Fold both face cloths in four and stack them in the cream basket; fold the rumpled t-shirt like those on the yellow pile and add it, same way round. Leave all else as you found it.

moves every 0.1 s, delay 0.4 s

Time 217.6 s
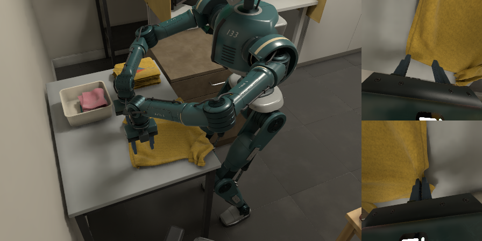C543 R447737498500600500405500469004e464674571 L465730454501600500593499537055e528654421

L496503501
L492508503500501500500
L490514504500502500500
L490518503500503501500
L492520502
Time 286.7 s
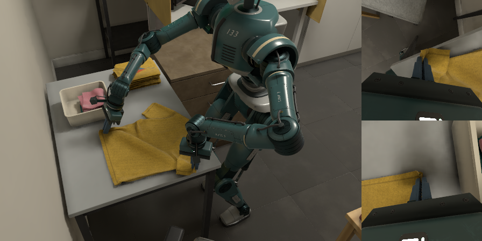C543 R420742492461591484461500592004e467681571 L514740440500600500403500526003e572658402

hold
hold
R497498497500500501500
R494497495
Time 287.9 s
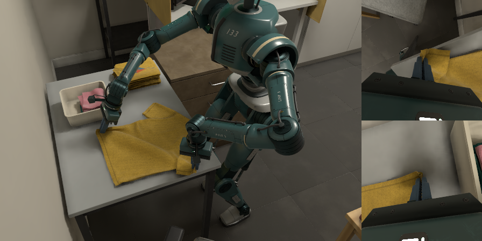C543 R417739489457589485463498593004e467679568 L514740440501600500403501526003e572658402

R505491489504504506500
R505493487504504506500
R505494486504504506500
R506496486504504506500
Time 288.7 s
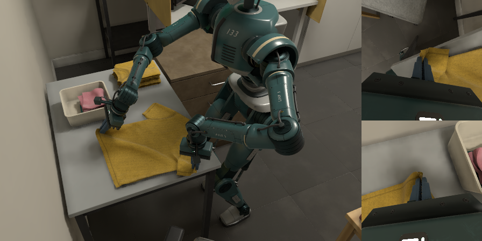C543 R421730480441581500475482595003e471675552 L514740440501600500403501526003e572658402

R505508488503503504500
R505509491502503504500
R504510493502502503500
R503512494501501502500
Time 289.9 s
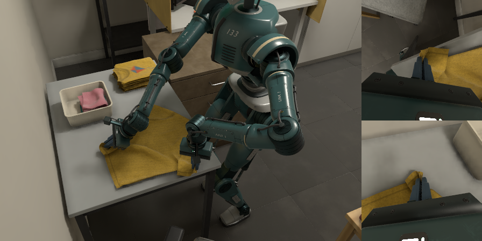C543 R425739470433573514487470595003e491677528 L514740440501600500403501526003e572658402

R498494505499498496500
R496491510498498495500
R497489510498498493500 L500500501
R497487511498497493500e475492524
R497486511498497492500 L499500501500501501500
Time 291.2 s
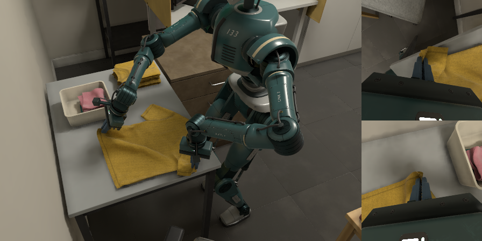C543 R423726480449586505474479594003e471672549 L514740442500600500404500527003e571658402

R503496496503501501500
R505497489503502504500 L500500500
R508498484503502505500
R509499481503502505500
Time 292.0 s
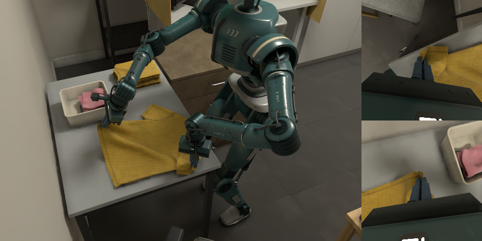C543 R425720477449585513478472593003e474668542 L513740443500600500404500527003e570658402

R505510484499501506500
R505512486499500506500
R503514490499500506500
R501515495498500506500
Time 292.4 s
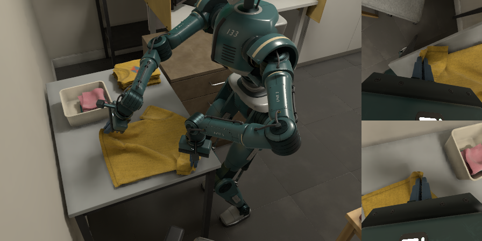C543 R428721469442580515482470594003e482668533 L513740443500600500404500527003e570658402

R500515499498500504500
R498517501498500503500
R497517502498500503500
R498516504
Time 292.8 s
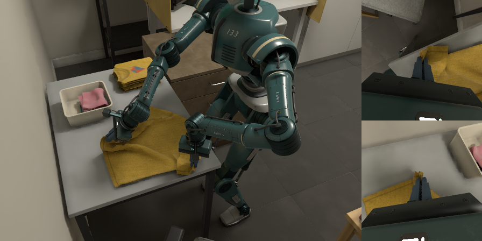C543 R430727465435575514485470594003e489671527 L513740443500600500404500527003e570658402

R496514508
R496513511501500500500
R496510510
R497505507501501499500
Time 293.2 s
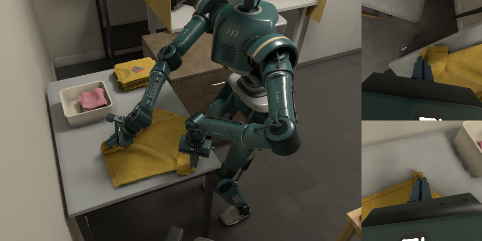C543 R429733465432573512487472595003e490674528 L513740443500600500404500527003e570658402

R498502504
hold
hold
hold
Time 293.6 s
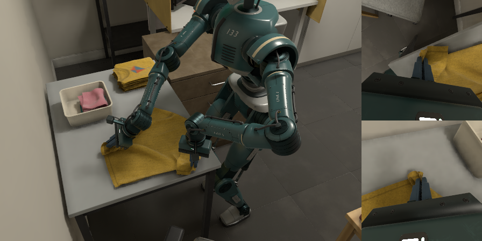C543 R427738469432573512486471595003e488678531 L513740443500600500404500527003e570658402

R498499504499499498500
R496496509497497496500
R493494515496495493500
R492494517496495491500e470495537 L501500500500499499500
R491495518495495491500
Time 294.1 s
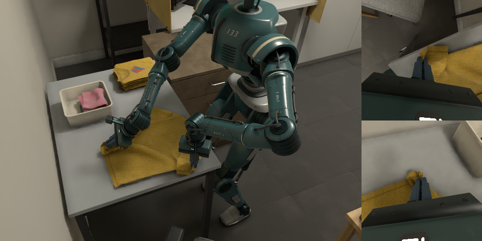C543 R427738470434574512486471595003e486678532 L513740443500600500404500527003e570658402

R492498518495495491500 L501500499
R491502519495495491500 L500500498
R491504518495495492500 L501500498
R491506517495495492500 L501500498
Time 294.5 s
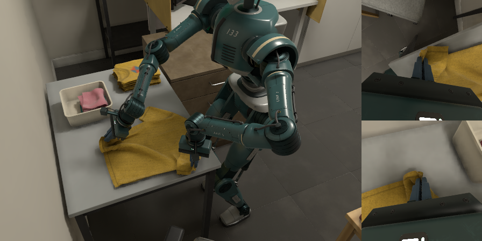C543 R424736477442581502476480595003e474677547 L514740443500600500403500526003e570658402

R491508517495496492500 L501500497
R491509517495497493500 L501500496
R491509515496497495500 L502500496
R493509511497498497500 L502500497
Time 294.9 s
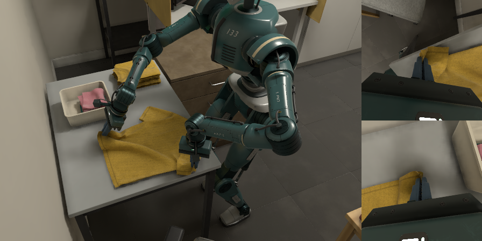C543 R420737485452587492467491594003e468678561 L514740442500600500403500526003e571658402

R496507508499499498500
R498504505 L501500499
R499501501 Le498496500
hold
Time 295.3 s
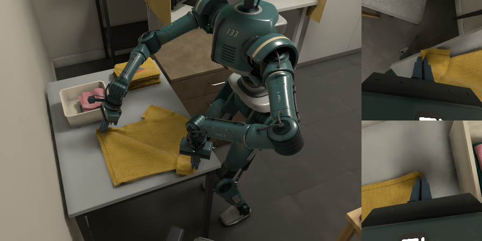C543 R417740491459590485463499593003e467680567 L514740441500600500403500526003e572658402

hold
hold
hold
hold
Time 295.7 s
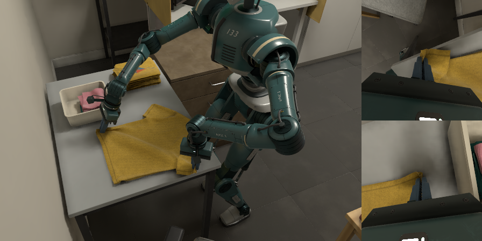C543 R416742492460590485463500593003e467681569 L515740440500600500403500526003e572657402

R500500500499500500515
R500500500499500500511
R499500501
R500499501500499499510
R500499501
R500498500500500500517
R500498501
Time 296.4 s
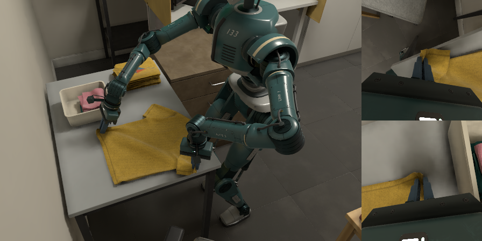C543 R416741492460590484463500593014e467681570 L515740440500600500403500526003e572657402

R500496501500500500504
R501490502500500499500
R504482503501500498503
R510470505502500496500e492484507
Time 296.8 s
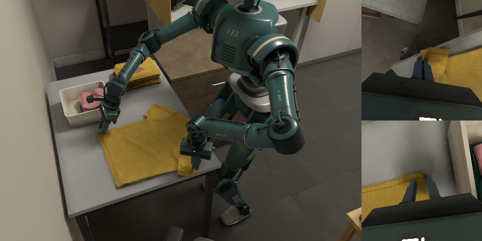C543 R416741492461591484462500593032e467680570 L515740440501600500403500526003e572657402

R515462507503500494500
R519463512503500493500
R522471516503500492504
R524476524504500491500
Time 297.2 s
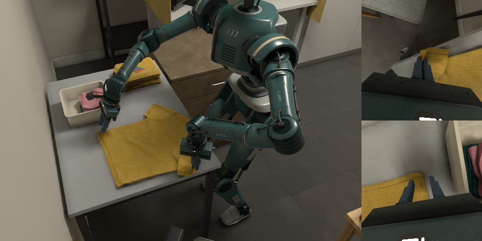C543 R417735493463591484462500593039e465677572 L515740440500600500403500526003e572657402

R525479530504500491500
R525485536504501491500
R524489539504501491500e499495532
R521494540504500491500
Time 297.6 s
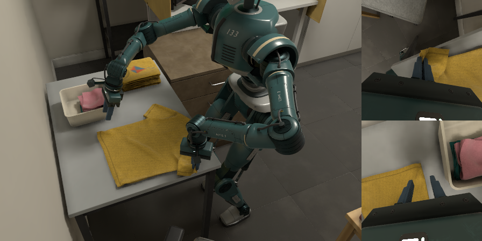C543 R426721499472595488462501592043e462671579 L515740440500600500403500526003e572657402

R517498539503500493503
R514501539503500494500
R512501541503500494500
R510502542502500495500 L500500500
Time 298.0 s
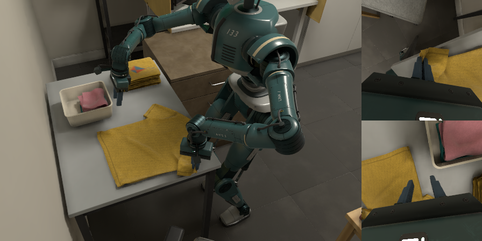C543 R436714514484598493463501593043e462670593 L515740440500600500403500526003e572657402

R508503543502500495500
R505504545502500495500
R502505544502500495500
R500504537502500497500
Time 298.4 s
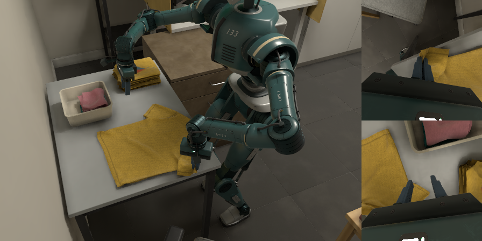C543 R442714531492600496462501593046e465670608 L515740440500600500403500526003e572657402

R500504525501500498500
R500502513501500499500
R500501504
hold
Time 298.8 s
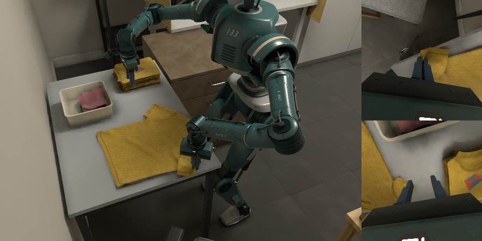C543 R444716550499600499462501593046e471669622 L515740440500600500403500526003e572657402

hold
L500495501498503501500
L499489502495506501500
L499484503493509501500
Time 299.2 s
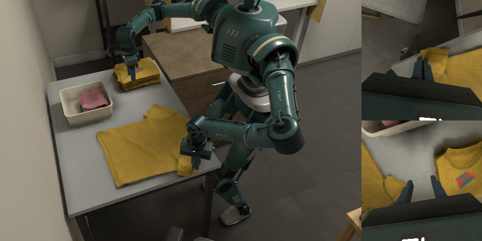C543 R444717555500600500462500593046e472668625 L515740440500600500403500526003e572657402

L499481506492511501500
L498481507491513501500
L498482508491513501500
L497483509491513502500
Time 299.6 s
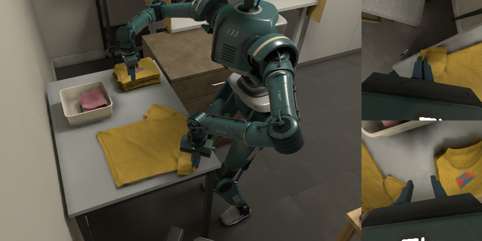C543 R444717555500600500462500593046e472668624 L514736441499600494406501533003e571656402

L497484511491513502500
L497486512492513500500
L496488513493513499500
L495488515494514499500
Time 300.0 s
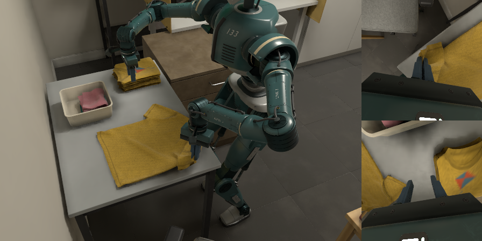C543 R444717555500600500462500593046e472668624 L514729444495598483412504548003e568654402

L495488517494515499500
L494488519494515499500e471491509
Re499497500 L493490520494514499500
L493491521494514499500
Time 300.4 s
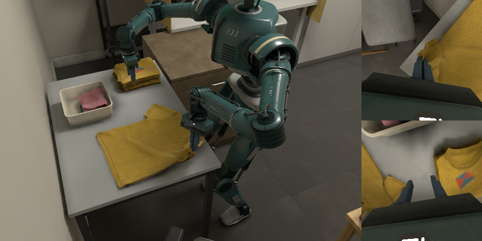C543 R444717555500600500462500593046e472668624 L512722450489596473425510566003e557652404

L493493522494514499500
L493495521494514499500
L494497520494514499500
L494500519494514498500
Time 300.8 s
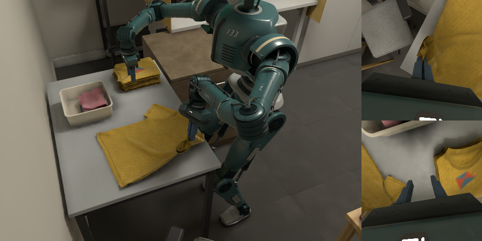C543 R444717555500600500462500593046e472667624 L509717459484593467441518579003e545649409

L494503519494514497500
L493504519494514497500
L494505519494514497500
L494507519493514497500
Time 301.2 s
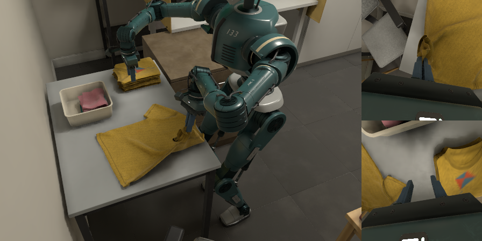C543 R444717555500600500462500593046e472667625 L506716468478590462459527587003e532649417

L494508519493514497500
L494509518494514497500
L494510517494514497500e482500523
L495510515494514497500
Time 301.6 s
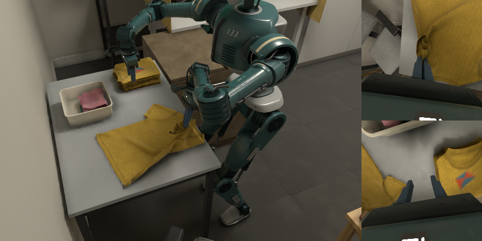C543 R444717555500600500462500593046e472667624 L504718476474587459480537591003e522650427

L496510514493514497500
L496512513493513496500
L496513512492512496500
L497515511492512496500
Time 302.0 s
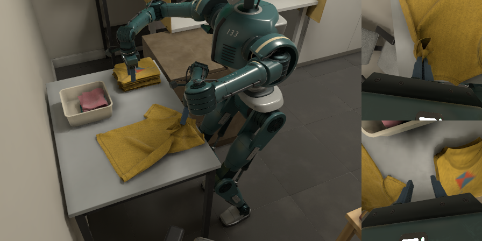C543 R444717555500600500462500593046e472667624 L501722483469584456500546589003e514651437

L497518510492513496500
L497520509492513496500
L498520508492512496500
L499516506493509497500
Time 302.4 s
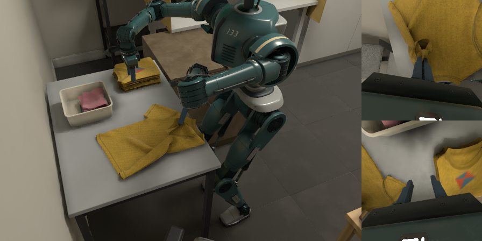C543 R444717555500600500462500593046e472667624 L500728488465581452519556581003e509654447

L499511504495506498500
L499505502498504499500
hold
hold
